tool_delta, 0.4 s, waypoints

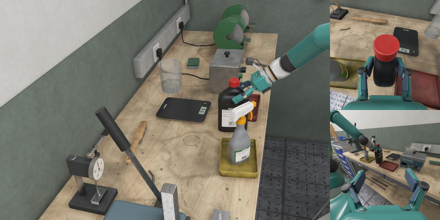R 693 570 1384, -95 7 -32, -32 0 95, 96. L 220 673 1136, -81 58 9, 10 0 99, 57. Camera 832, -4 53 84, 100 8 0

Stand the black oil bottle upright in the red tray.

R500499500 L505500497500500500496
